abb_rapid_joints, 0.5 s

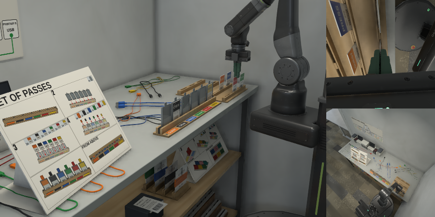R joints -8 15 118 0 47 82, 356 -27 997, 0 0 -100, -96 -27 0, 1. Torso joints 493. Base. Camera -723 1481 1413, 69 -65 -31, -69 -73 0
MoveAbsJ [-7.6,14.6,118.4,-0.2,47.0,82.2], vmax, fine, tool0;
g_MoveTo 1.0;
Set_torso [493.4];
Set_base [0.0,0.0,0.0];

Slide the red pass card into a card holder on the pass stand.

MoveAbsJ [-11.4,9.4,117.4,-0.3,52.9,85.6], vmax, fine, tool0;
g_MoveTo 0.0;
